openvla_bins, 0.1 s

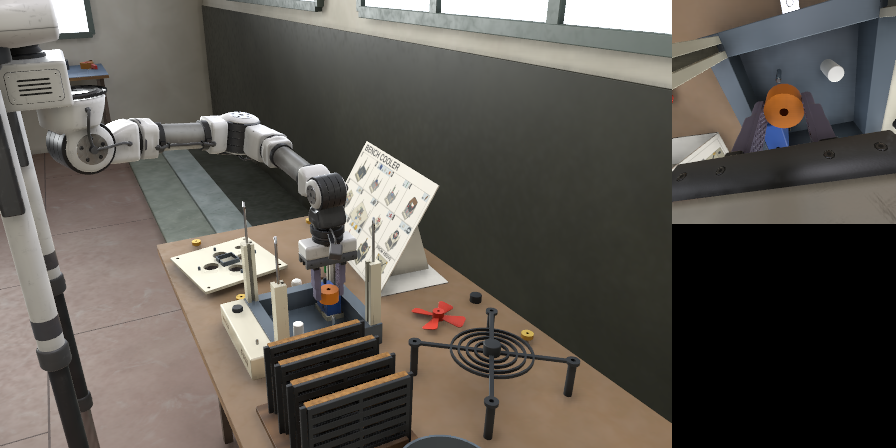R -16 141 1239, 1 92 40, -91 18 -38, 40. Base. Camera 725, -2 -92 -40

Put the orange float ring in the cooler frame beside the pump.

129 133 129 128 128 128 69 128 128 128
